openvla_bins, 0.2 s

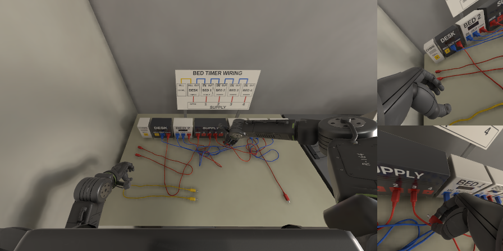R 219 100 737, -29 74 61, 57 -38 73, 8, tips 14 30 104, 19 52 106, 4 51 105, -11 46 102, -23 47 92. L -261 222 571, 14 61 78, 17 76 -63, 28, tips 13 -19 104, 17 -60 105, 3 -59 105, -11 -60 102, -23 -62 91. Base. Head 0 50. Camera 702, 0 -64 -77

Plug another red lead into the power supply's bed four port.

125 128 131 142 184 165 0 128 128 128 128 128 128 128 128 128 128 128 128 128 128 128 128 128 128 128 128 128 87 128 128 128 128 128 128 128 128 128 128 128 128 128 128 128 128 128 128 128 128
